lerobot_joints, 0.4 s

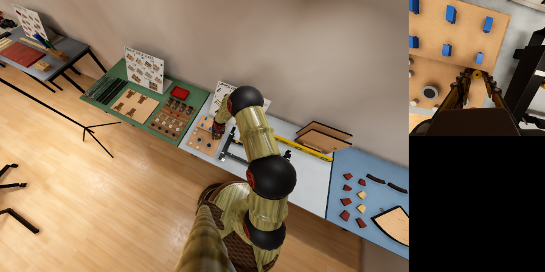R joints -37 40 38 84 0 18 21, 467 326 38, 0 0 -100, 28 -96 0, 35. Torso joints 429. Base. Camera 32 224 1056, 36 18 -92, 44 -90 0
{"j1.pos": -36.7, "j2.pos": 39.8, "j3.pos": 38.0, "j4.pos": 84.1, "j5.pos": -0.1, "j6.pos": 17.7, "j7.pos": 20.8, "grip.pos": 27, "t1.pos": 429.3, "forward.pos": 0.0, "left.pos": 0.0, "turn_left.pos": 0.0}

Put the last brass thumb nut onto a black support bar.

{"j1.pos": -36.6, "j2.pos": 40.5, "j3.pos": 38.3, "j4.pos": 83.7, "j5.pos": 0.0, "j6.pos": 16.9, "j7.pos": 20.6, "grip.pos": 27, "t1.pos": 429.3, "forward.pos": 0.0, "left.pos": 0.1, "turn_left.pos": 0.0}
